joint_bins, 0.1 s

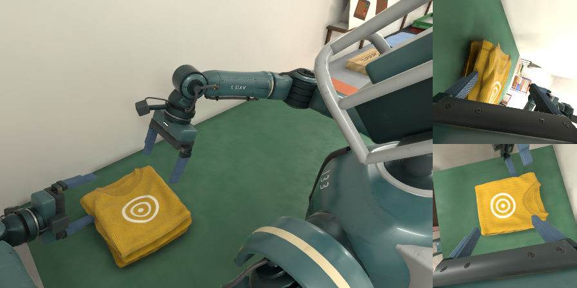R joints 96 -4 -76 70 -86 78 -15, 462 181 176, 6 44 -89, 100 0 7, 110. L joints 48 57 -32 63 131 -85 -171, 539 346 104, 24 -91 -34, 8 -33 94, 110. Torso joints 257. Base. Camera -24 410 638, 61 -50 -62, -65 -76 -1

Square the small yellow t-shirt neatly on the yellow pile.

125 133 128 133 128 125 128 255 128 128 128 128 128 128 128 255 128 128 128 128
